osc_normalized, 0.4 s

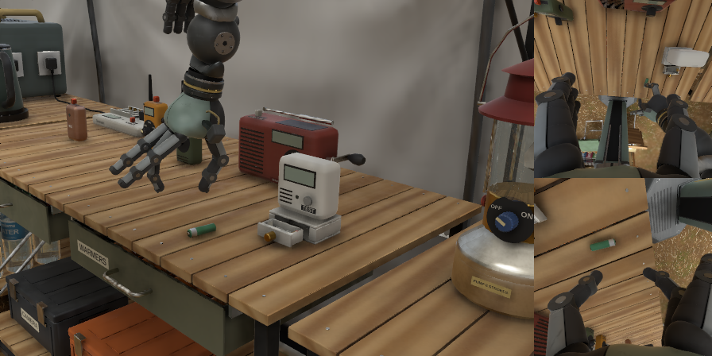R 431 -127 87, -10 20 -97, -96 24 15, 59, tips 0 -40 145, 23 102 129, 0 37 146, -23 102 129. L 560 -25 320, 0 0 -100, 0 -100 0, 126, tips 0 76 145, 23 -74 147, 0 -74 147, -23 -74 147. Camera -94 -816 364, 69 66 -30, 70 -71 3

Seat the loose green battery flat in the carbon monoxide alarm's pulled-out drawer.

[0.059, -0.081, 0.029, -0.195, -0.123, 0.171, 0.06, 0.000, 0.000, 0.000, 0.000, 0.000, 0.000, 0.000, 0.000, 0.000, 0.000, 0.000, 0.000, 0.000, 0.000, 0.000, 0.000, 0.000, 0.000, -1.00, 0.000, 0.000, 0.000, 0.000, 0.000, 0.000, 0.000, 0.000, 0.000, 0.000, 0.000, 0.000]
